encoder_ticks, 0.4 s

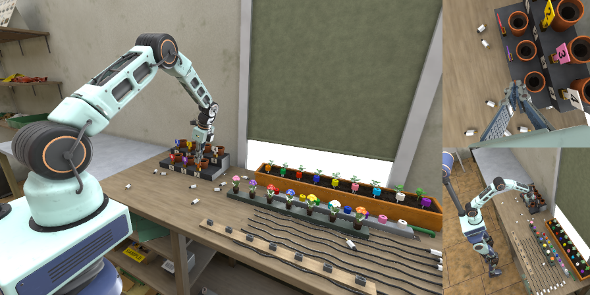R joints 4 51 6 80 17 48 -102, 631 83 99, 5 29 -96, 100 0 5, 2. Torso joints 442. Base. Camera -149 -494 516, 82 46 -35, 49 -87 -1
2088,2625,2116,2960,2236,2589,893,2,442,0,0,2048

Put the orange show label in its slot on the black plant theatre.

2084,2625,2112,2958,2232,2592,898,12,442,0,0,2048
